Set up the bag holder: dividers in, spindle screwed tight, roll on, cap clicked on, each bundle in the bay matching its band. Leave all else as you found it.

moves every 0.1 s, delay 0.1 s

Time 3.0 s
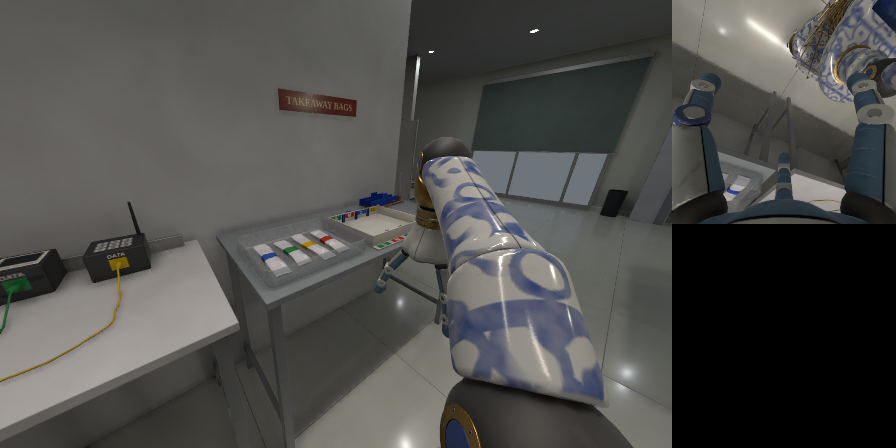C520 R544570341499600501422500437142t500418647i571541647m429541647e530544270 E461520

hold
R500498500
R500493500e500493500
R500487500e500486500
R500481500e500480500
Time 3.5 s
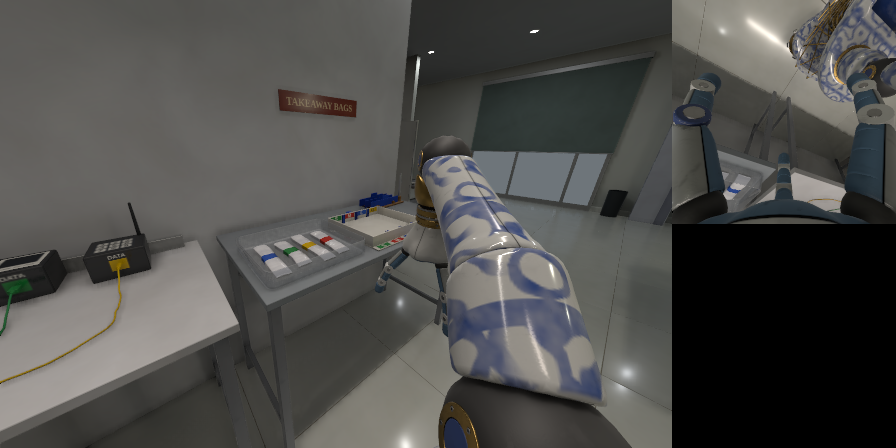C520 R544569341499600501422500437142t500418647i571541647m429541647e530544270 E461520

R500476500e499479502
R500474500e498478503
R500476500e499479502
R500479500e500479500
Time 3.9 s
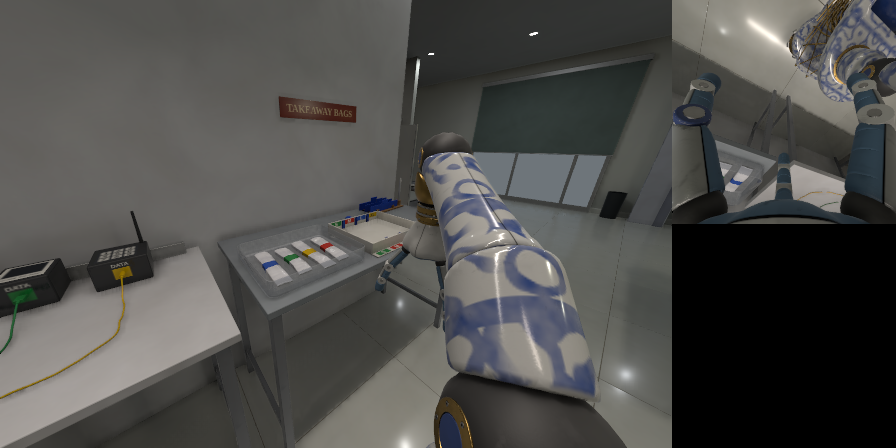C520 R544568340499600500422500437142t500418647i571541647m429541647e529544271 E461520

R500479500e500479500
R500479500e500479500
R500478500e500479501
R500480500e500479500
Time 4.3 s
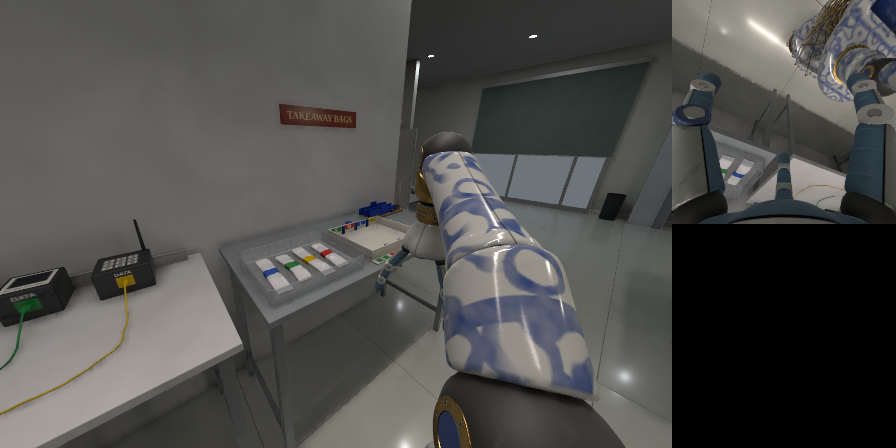C520 R543568340499600501422500437142t500418647i571541647m429541647e529545270 E461520

R500480500e500479500
R500479500e500479500
R500479501e501479500
R500480501e501479500
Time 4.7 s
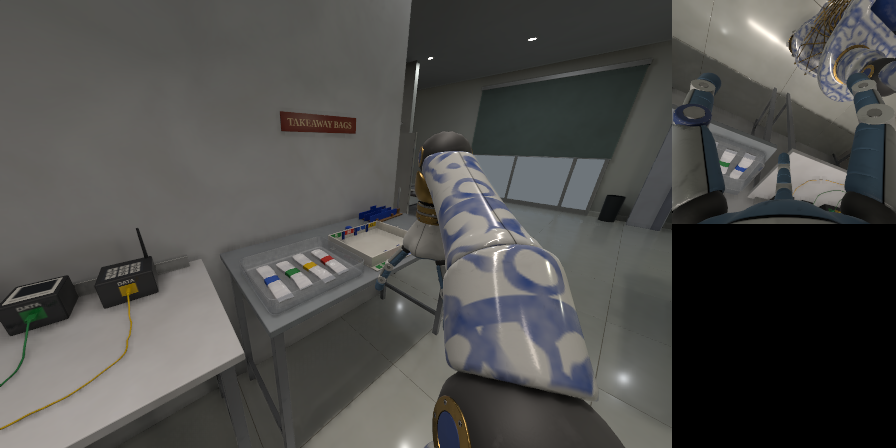C520 R543568340499600501422500437142t500418647i571541647m429541647e529545271 E461520

R500480500e500479499
R500480500e500479499
R500484500e503479497
R500491500e503486497
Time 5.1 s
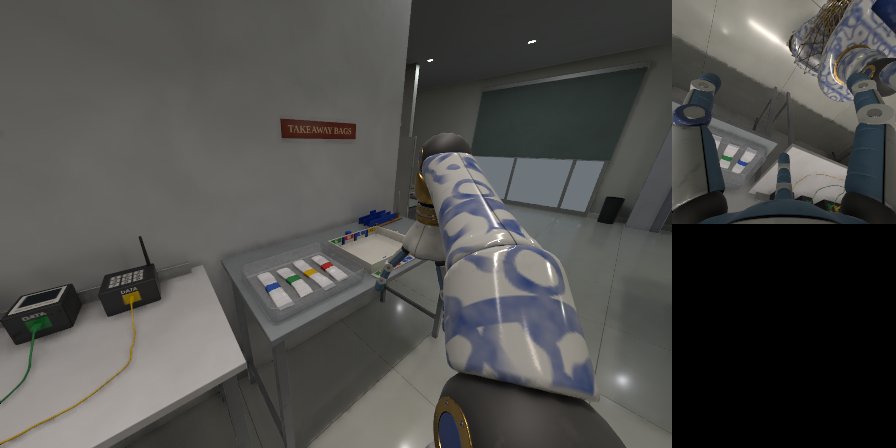C520 R544569341499600501422500437142t500418647i571541647m429541647e530544270 E461520

hold
hold
hold
hold
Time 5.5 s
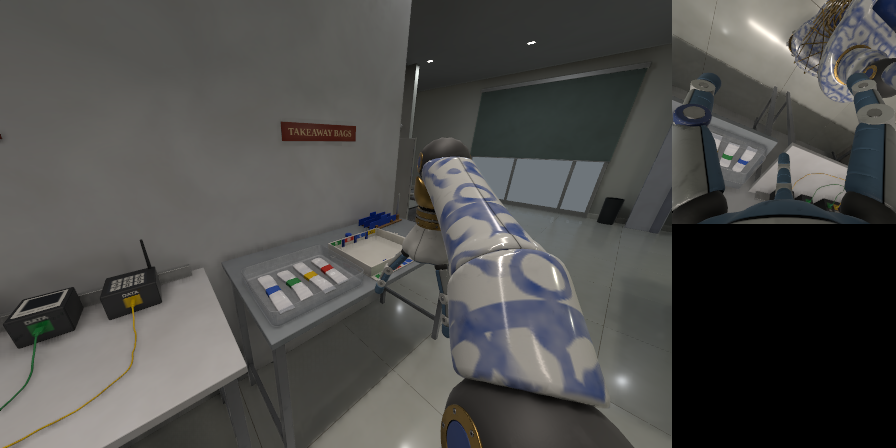C520 R543570341499600501422500437142t500418647i571541647m429541647e530544270 E461520

hold
B500498500
B501495500
B503491500
B504487500
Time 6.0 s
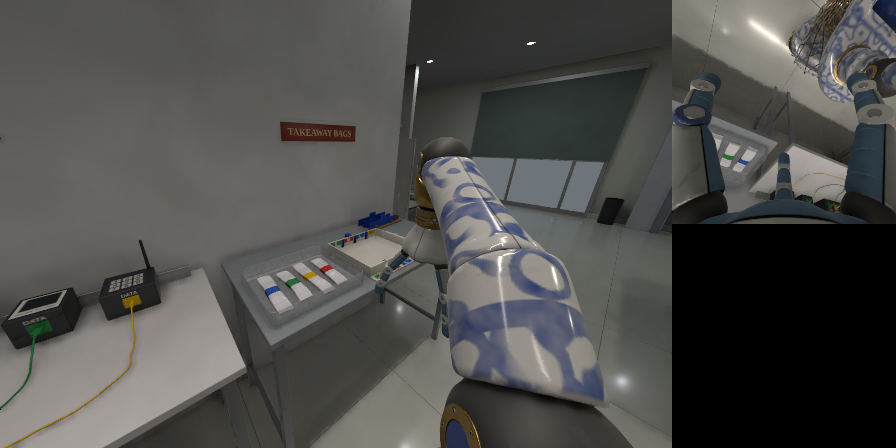C520 R543570341499600501422500437142t500418647i571541647m429541647e530544270 E461520

B505483500
B505480500
B506476500
B508472500
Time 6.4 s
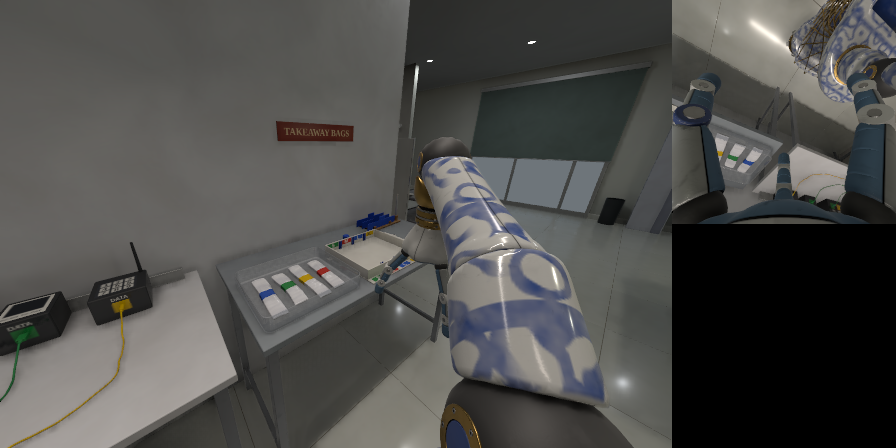C520 R543570341499600501422500437142t500418647i571541647m429541647e529544269 E461520

B509468500
B510465499
B510461499
B512458500
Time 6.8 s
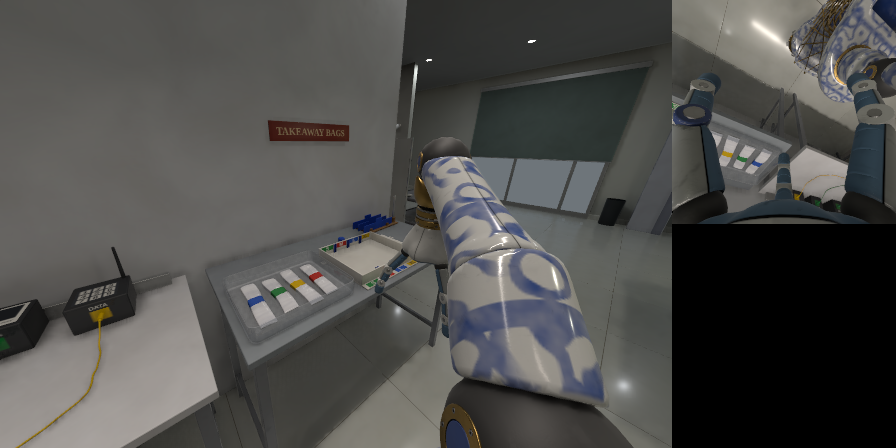C520 R543570341499600501422500437142t500418647i571541647m429541647e530544270 E461520

B513455500
B513452500
B514449499
B515446500
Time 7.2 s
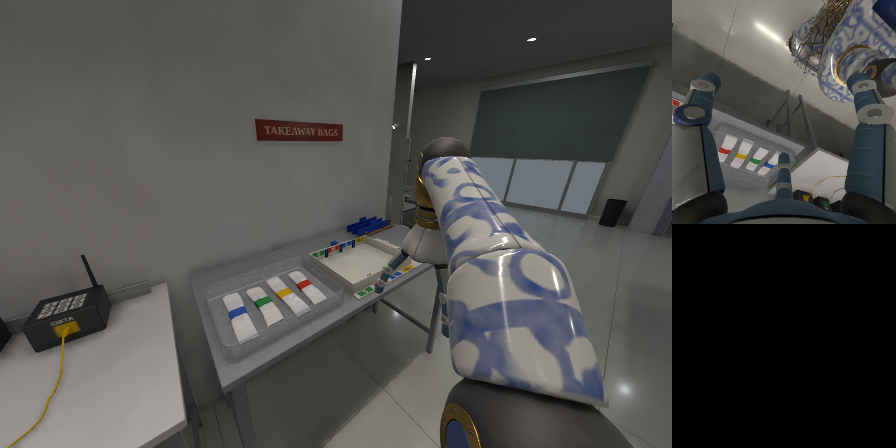C520 R543570341499600501422500437142t500418647i571541647m429541647e529544267 E461520

B516443500
B516441500
B516439499
B517437499
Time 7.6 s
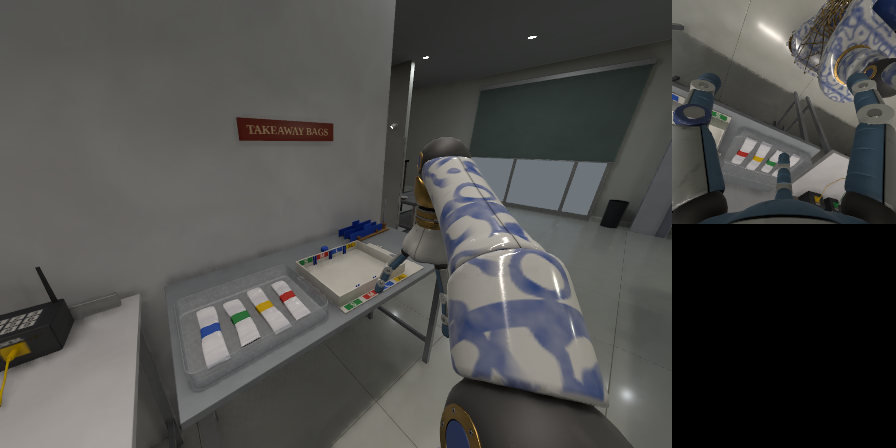C520 R543570341499600501422500437142t500418647i571541647m429541647e530544270 E461520

B518435500
B519433500
B519432500
B519430499
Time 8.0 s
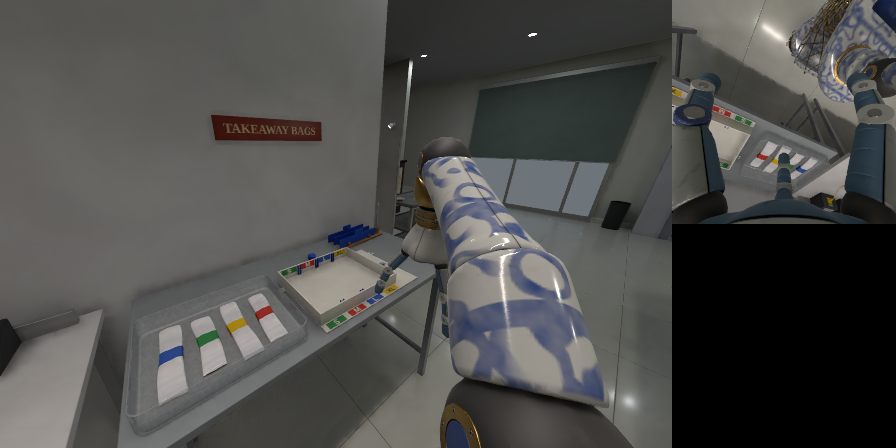C520 R543570341499600501422500437142t500418647i571541647m429541647e530544270 E461520

B519429499
B519428499
B520427500
B520427500
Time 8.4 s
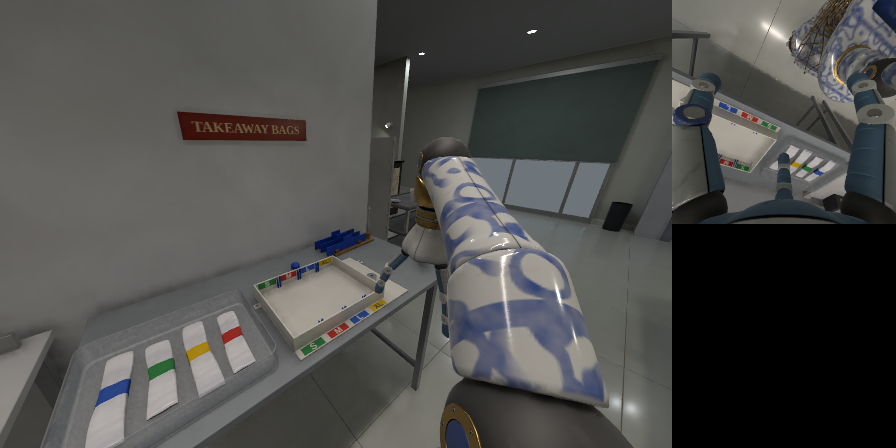C520 R543570341499600501422500437142t500418647i571541647m429541647e530544270 E461520

B520427500
B520426499
B521426499
B520427499
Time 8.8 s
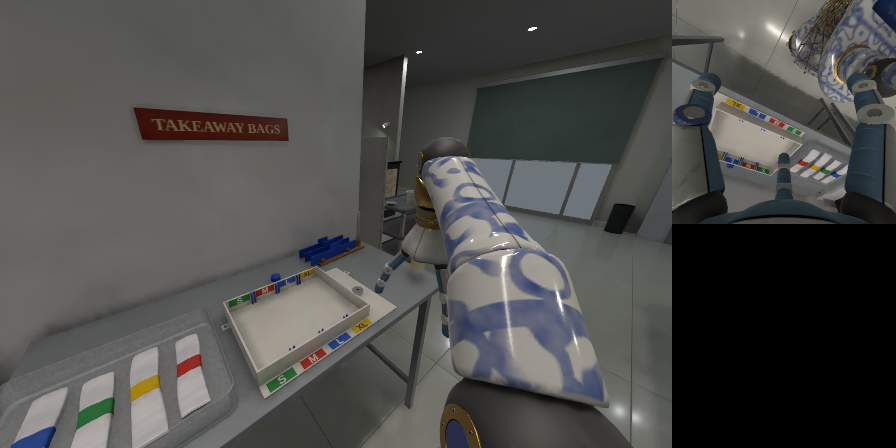C520 R543570341499600501422500437142t500418647i571541647m429541647e528544266 E461520

B520428500
B520429500
B520430500
B519430499
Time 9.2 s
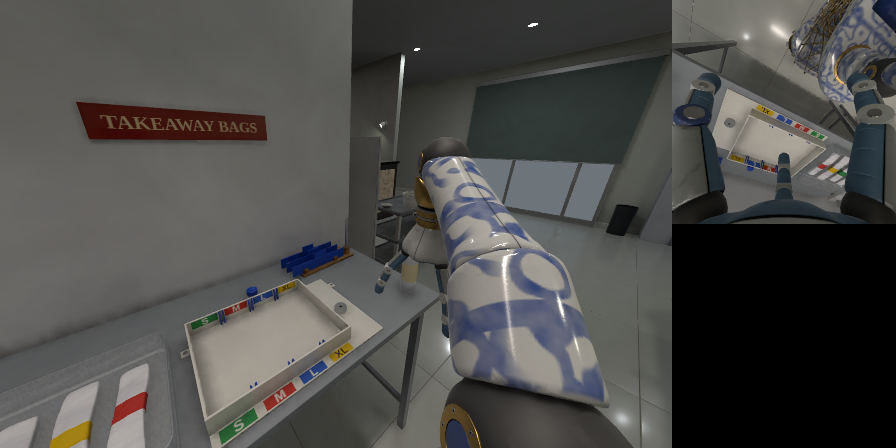C520 R543570341499600501422500437142t500418647i571541647m429541647e530544269 E461520

B518431499
B518433499
B518436500
B517438500
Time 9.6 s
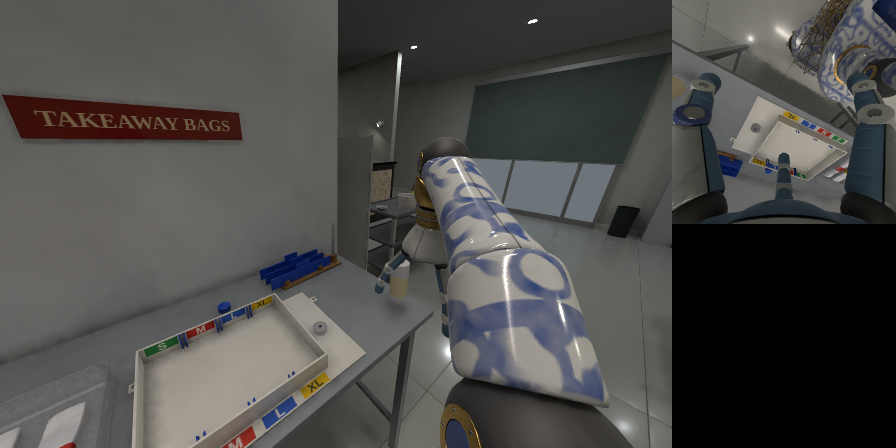C520 R543570341499600500422500437142t500418647i571541647m429541647e530544270 E461520

B516439500
B516442500
B516445500
B515447499
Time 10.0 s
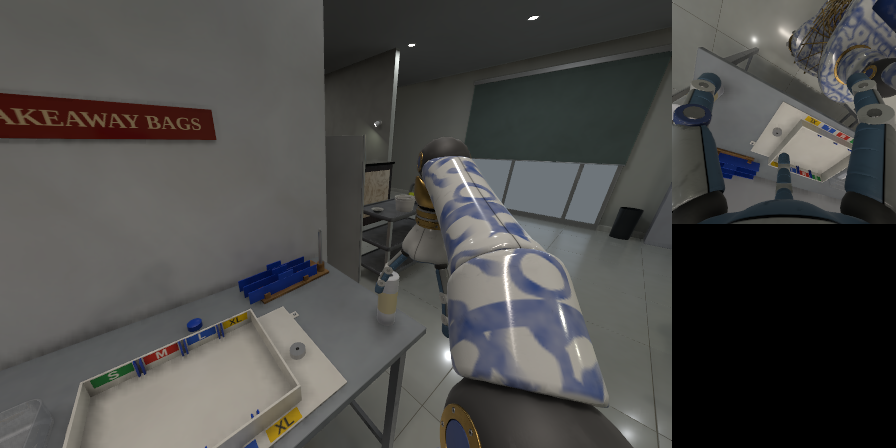C520 R543570341499600500422500437142t500418647i571541647m429541647e528544267 E461520

B513450499
B513453500
B512456500
B511459500
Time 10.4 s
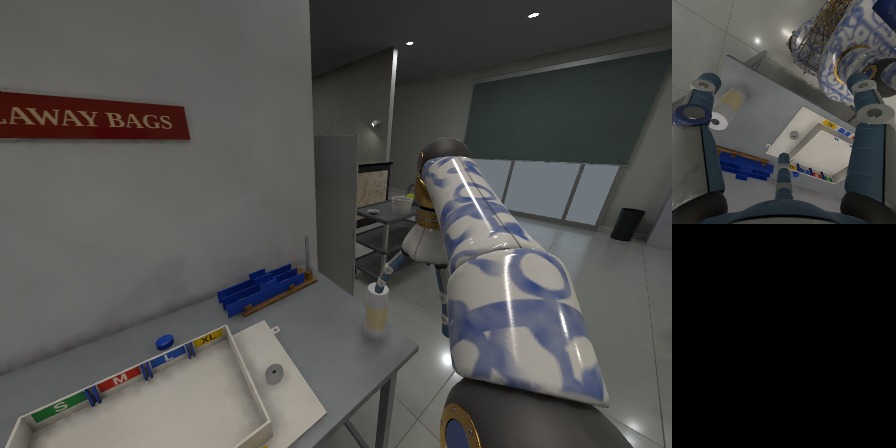C520 R543570341499600501422500437142t500418647i571541647m429541647e530544270 E461520

B510462500
B510465500
B509469499
B507473499
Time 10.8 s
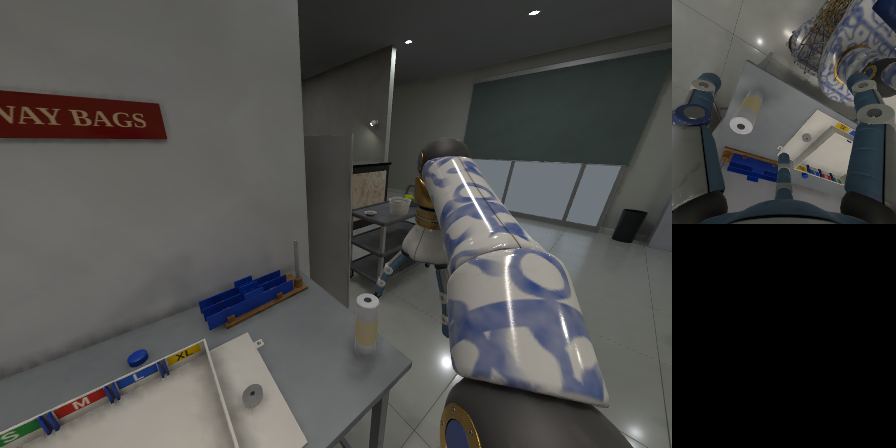C520 R543570341499600500422500437142t500418647i571541647m429541647e529544268 E461520

B506478500
B505481500
B505484500
B503488500
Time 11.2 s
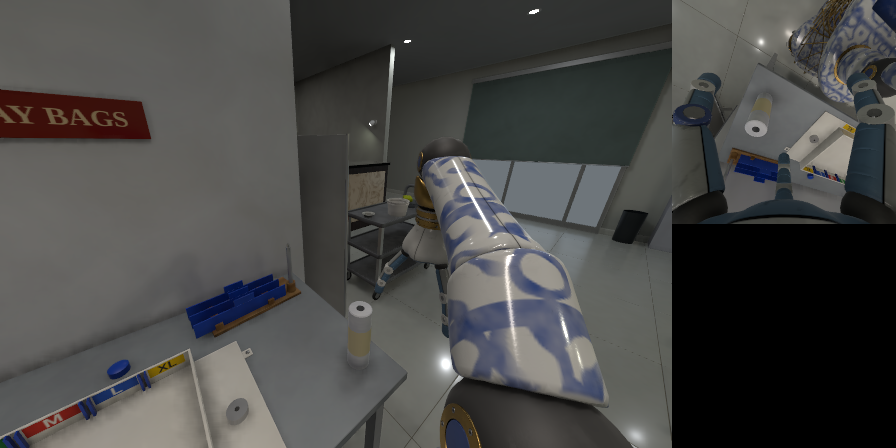C520 R543570341499600500422500437142t500418647i571541647m429541647e530544269 E461520

B502493500
B501497500
hold
hold
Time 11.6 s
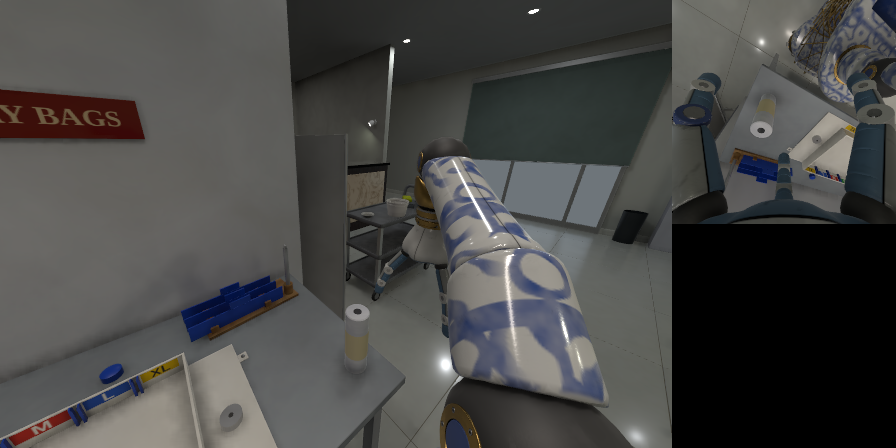C520 R543570341499600500422500437142t500418647i571541647m429541647e530544270 E461520

hold
E504503
E523519
E554544
E588571
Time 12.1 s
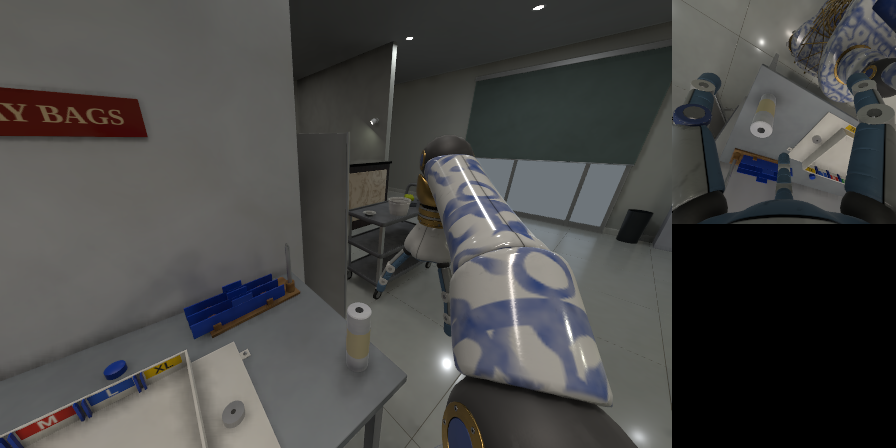C521 R546569340499600501421500439142t500418647i571541647m429541647e531544269 E462521

E612591
E619596
E605585
E575560
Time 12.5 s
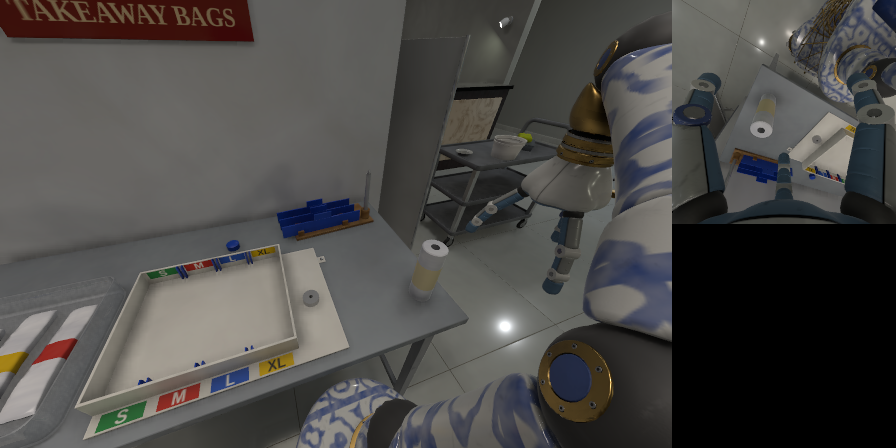C540 R586562315500600501403500475142t500418647i571541647m429541647e545537256 E485540

hold
hold
hold
hold
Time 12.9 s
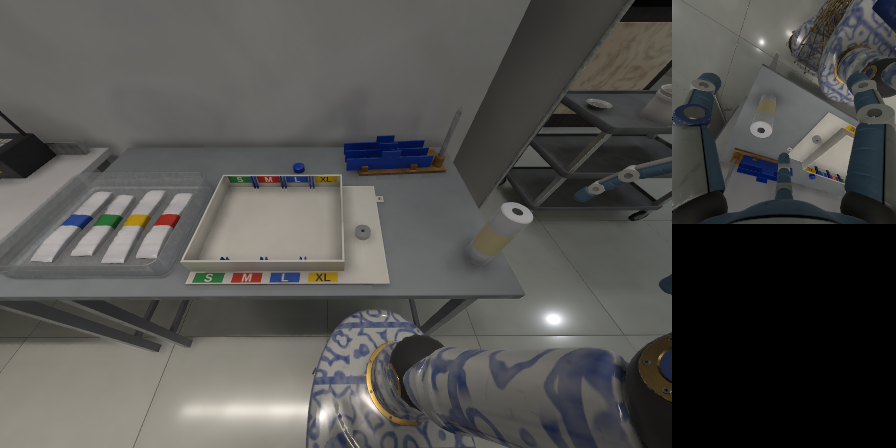C551 R605558293500600501400500500142t500418647i571541647m429541647e550533246 E500551

hold
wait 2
R500497500
R500492500e500492500
R500487500e500486499
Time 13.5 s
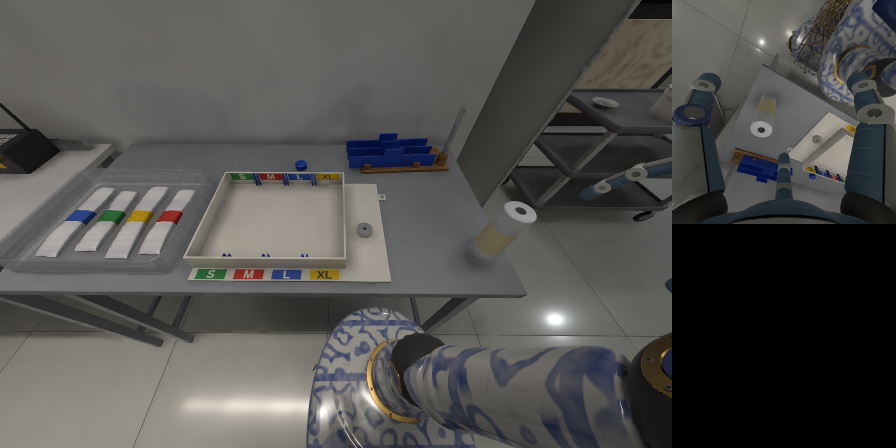C552 R606557292500600501400500500142t500418647i571541647m429541647e550533246 E500552

R500488500e500486499
hold
hold
hold
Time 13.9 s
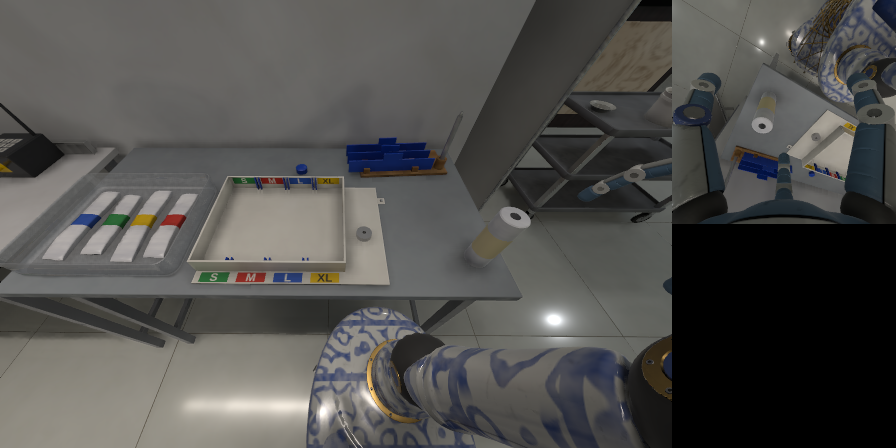C552 R606558292500600501400500500142t500418647i571541647m429541647e550533246 E500552

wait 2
B504500500
B513500500
B525499499
B534499499
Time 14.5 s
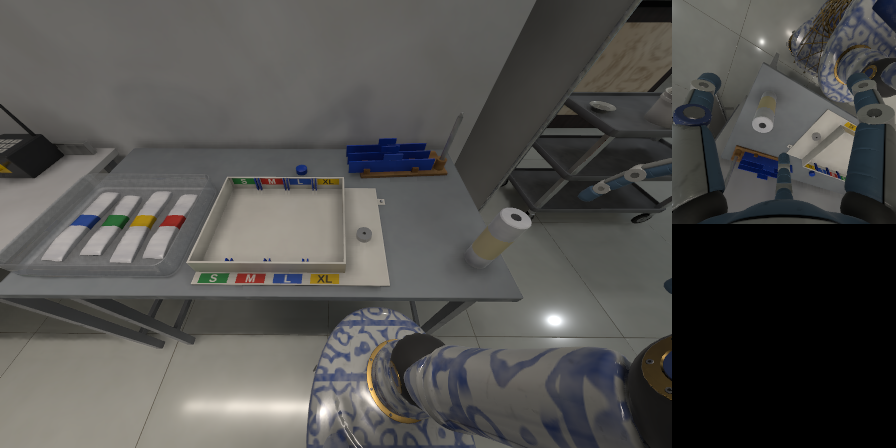C551 R606558292500600501400500501142t500418647i571541647m429541647e550533248 E500552

B538499499
B536499499
B530499499
B519499499
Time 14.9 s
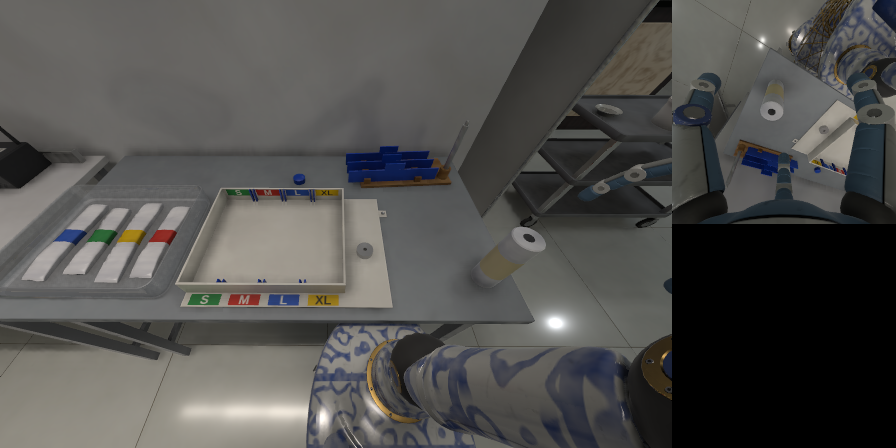C552 R606558292500600501400500500142t500418647i571541647m429541647e550533247 E500552

hold
hold
hold
hold
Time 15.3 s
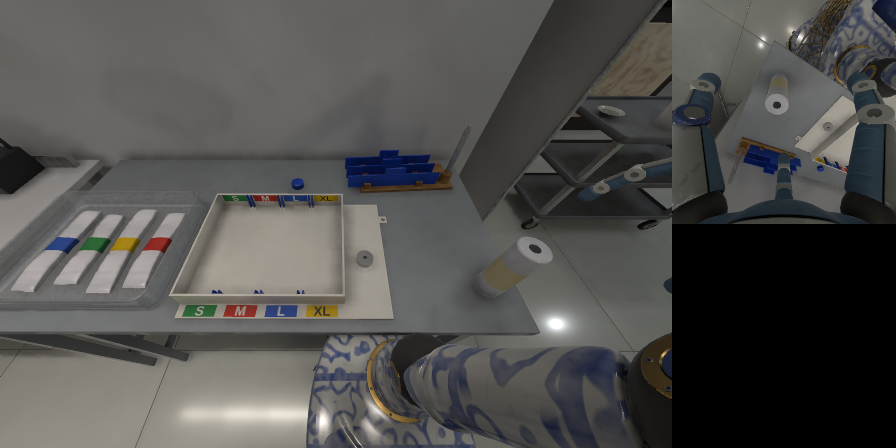C552 R606558292500600501400500501142t500418647i571541647m429541647e550533246 E500552

hold
hold
hold
Re496499504
Re491497509
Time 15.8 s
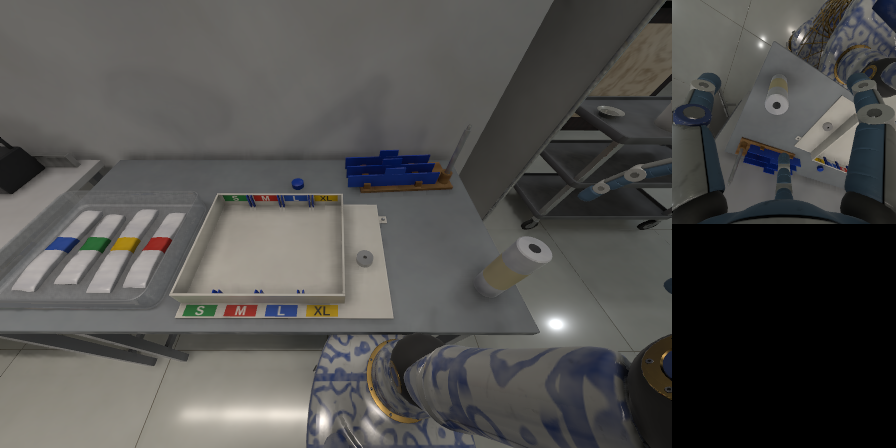C552 R606558292500600501400500500142t500418647i571541647m429541647e550533247 E500552

Re489497512
Re490497512
hold
Re496499505
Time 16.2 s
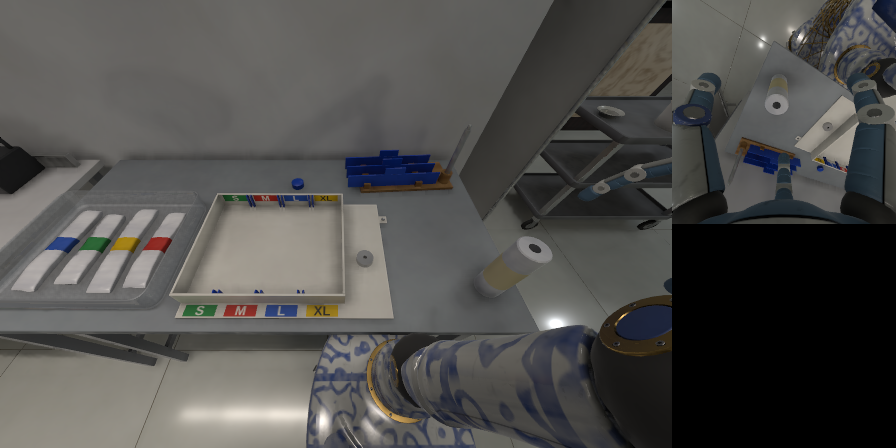C552 R606558292500600501400500500142t500418647i571541647m429541647e546532250 E500552

hold
R500500500
hold
hold
R497502506500502500500t500505500i495497500m505497500
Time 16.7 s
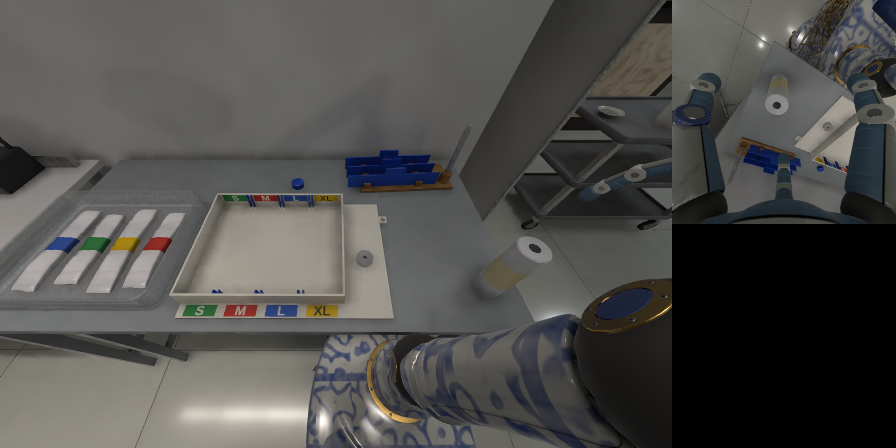C552 R606558292500600501400500500142t500418647i571541647m429541647e545531251 E500552

R494504513500505500500t500511500i491495500m509495500
R490508522500508500500t500511500i490494500m510494500
R487510528501511500500t500509499i491495499m509495499
R485511532501512500500t500507500i491495500m509495500
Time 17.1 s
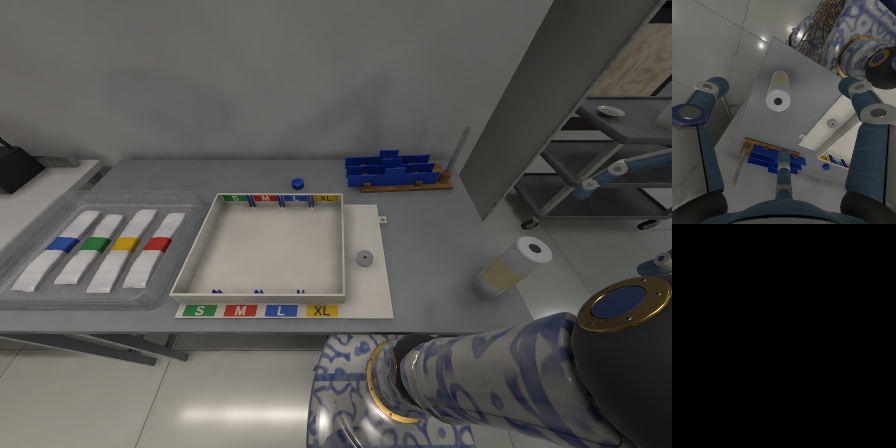C552 R603560299500600501400500509125t500429647i561535647m439535647e545531253 E500552

R485512533501512500500t500505500i490495500m510495500
R485512533501512500500t500506500i490494500m510494500
R485511532501512500500t500507500i490494500m510494500
R484511532501512501500t500508500i490494500m510494500
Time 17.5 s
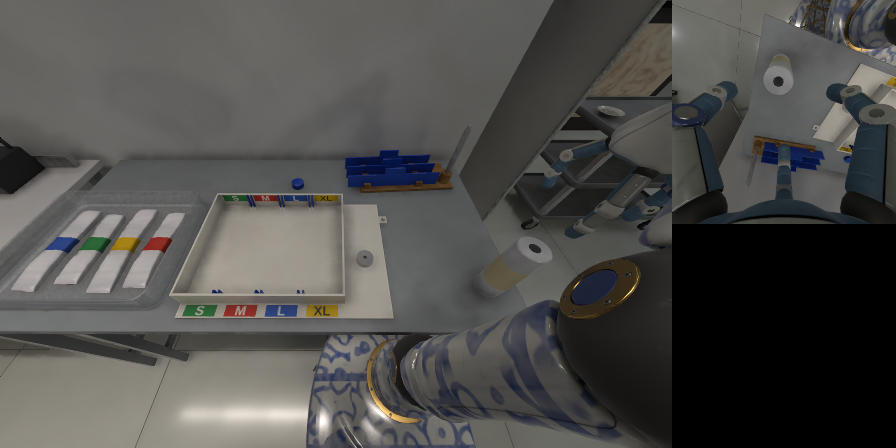C552 R597565313500600502404500526101t500437647i549528647m451528647e544531257 E500552

R484512534501512501500t500508500i490494500m510494500
R485512533501513500500t500508500i490494500m510494500
R485512533501513500500t500508500i490494500m510494500
R485512533501512500500t500509500i489494500m511494500
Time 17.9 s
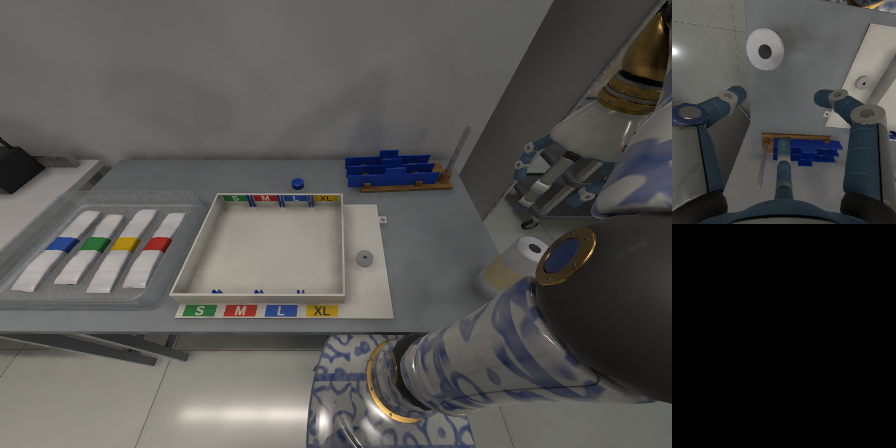C552 R591569325500600502409499542080t500446647i539522647m461522647e544531262 E500552

R485511533501512500500t500510500i489494500m511494500
R485511533501512500500t500512500i489494500m511494500
R484512532501512501500t500512500i489494500m511494500
R485512533502512501500t500512500i489494500m511494500
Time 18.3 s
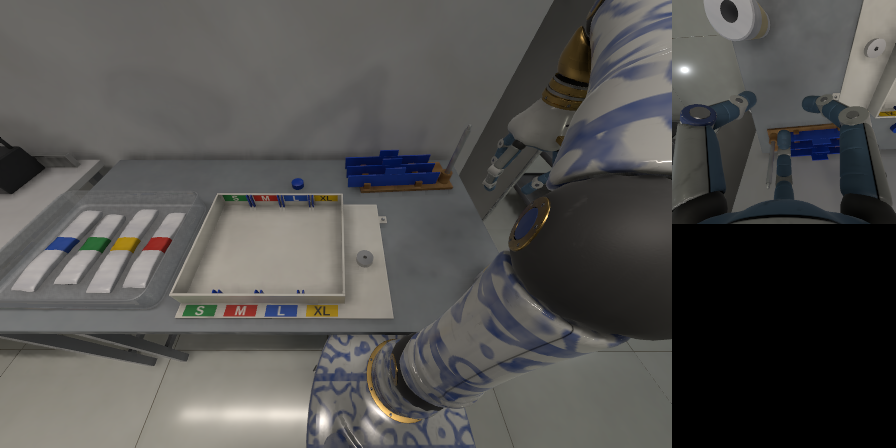C552 R585574339501600502418499557052t500459647i526515647m474515647e544531270 E500552

R485511533502512500500t500513500i495497500m505497500
R484511533501512500500t500513500i496497500m504497500
R484512532501513501500i498499499m502499499
R485512533501513501500t500507497i487492494m513492494
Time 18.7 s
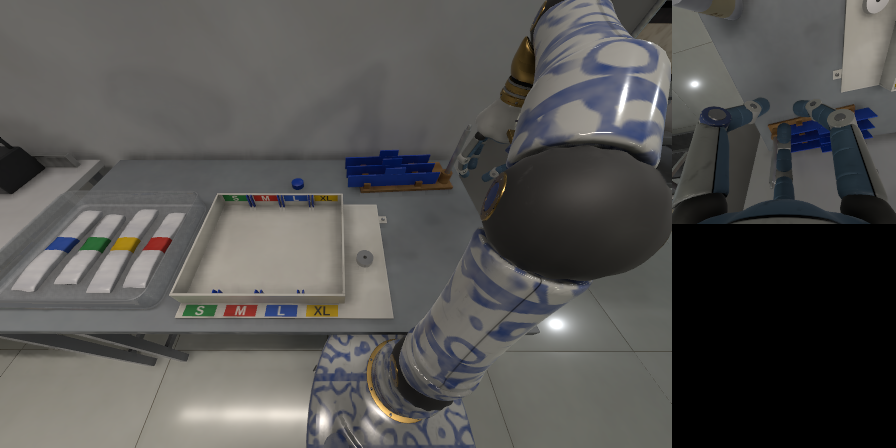C552 R578579353501600503429498571028t500475647i517510647m483510647e543532279 E500552

R486512533501512500500t500502500i499499500m501499500
R485512533501512500500t500505498i495497498m505497498
R485512532501512501500t500514494i486492491m514492491
R485511532501512501500t500499501i503502501m497502501
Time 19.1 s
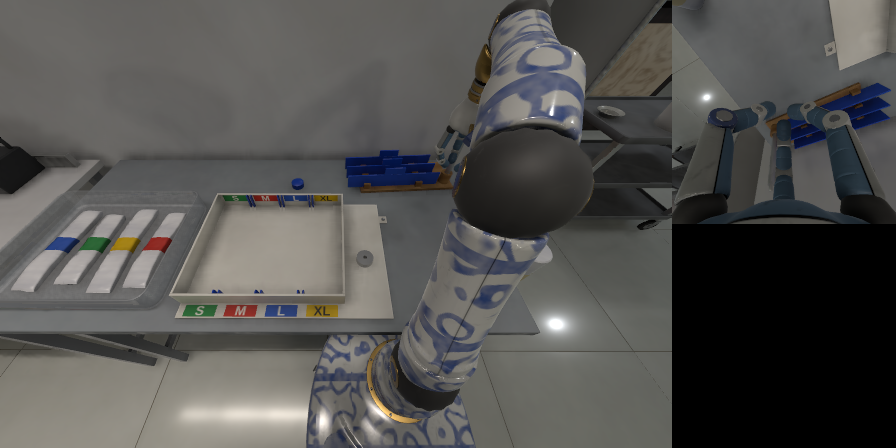C552 R571585368501600504446497584012t500483645i511506645m489506645e541537293 E500552

R485512533501512500500t500496503i508505504m492505504
R485512533502512500500
R485512533502513501500
R485511533501513501500
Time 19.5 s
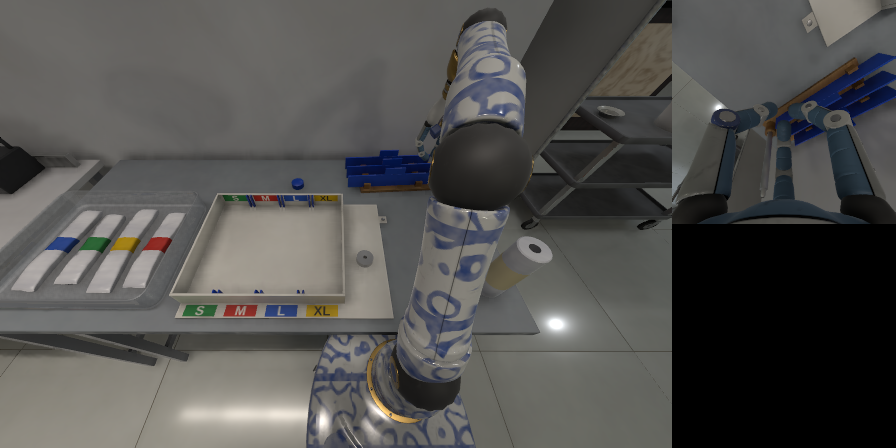C552 R565590382501600505461496592019t500482647i515509646m485509646e539542305 E500552

R485512533501512501500
R485513532501512501500
R486515532501512501500
R486517531500511501500
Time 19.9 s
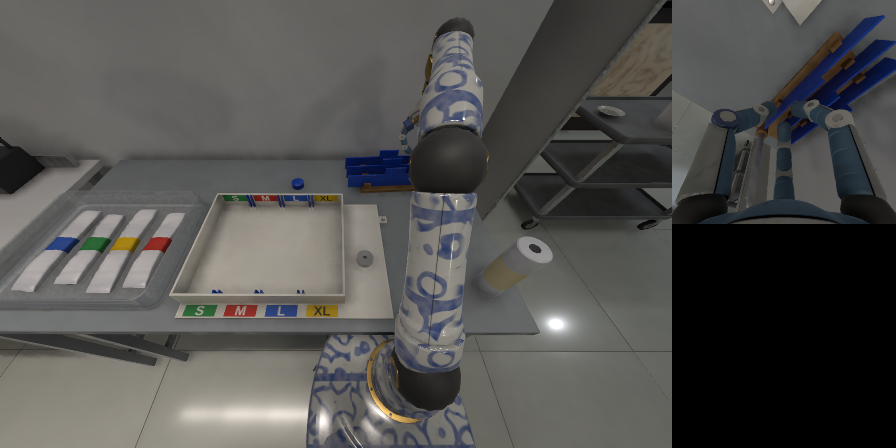C552 R558595396501600505479495598020t500482647i515509647m484509647e538552318 E500552

R487520529499510501500
R489524524498509500500
R492527519498507500500
R496523511498504501500
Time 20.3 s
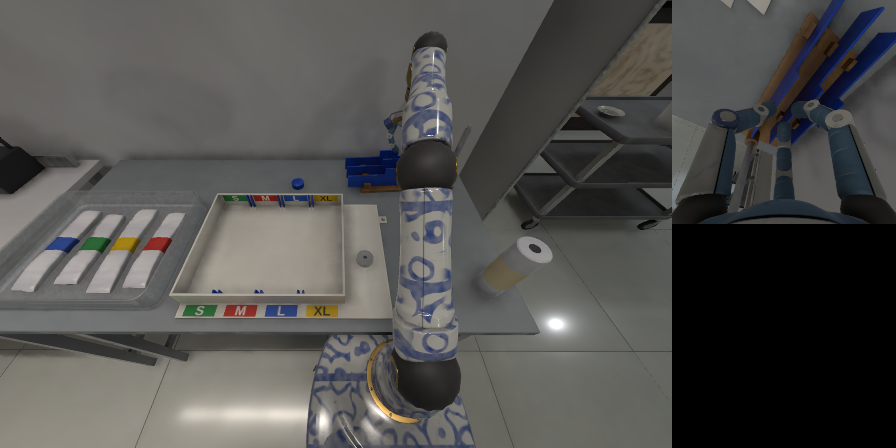C552 R553604407501600503493497600020t500482647i516509647m484509647e539565329 E500552

R499516504498502501500
R500509500
R500505500
hold
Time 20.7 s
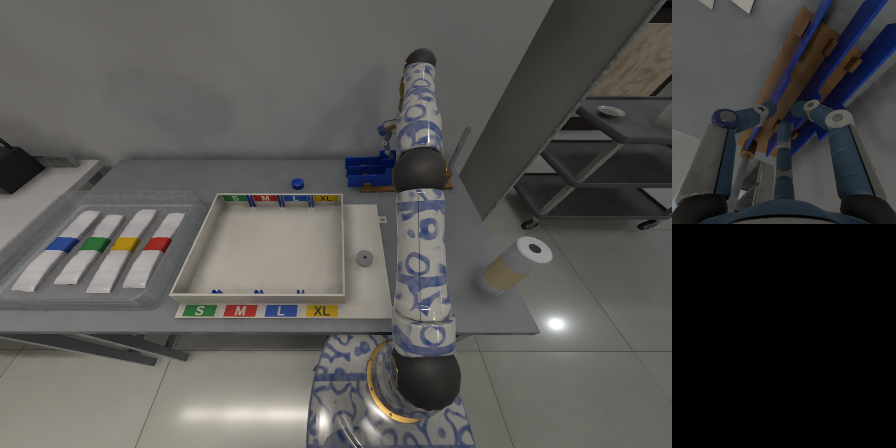C552 R552611409500600500496500600020t500482647i516509647m484509647e539567331 E500552

hold
hold
R500505497500499500500
R501511495
